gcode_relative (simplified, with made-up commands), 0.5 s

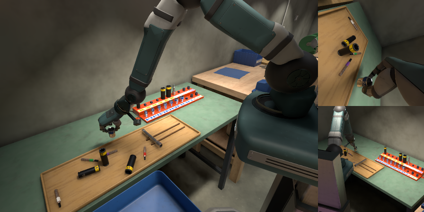R 635 139 100, 31 -31 -90, 71 70 0, 15, tips 15 26 125, 15 68 126, 7 45 63. Base. Camera 147 557 554, 44 -75 -49, -87 -49 -3

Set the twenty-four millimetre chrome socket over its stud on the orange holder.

G91 G1 X-25.6 Y-111.3 Z7.2 A0.3 B0.1 C-11.4 S0.4
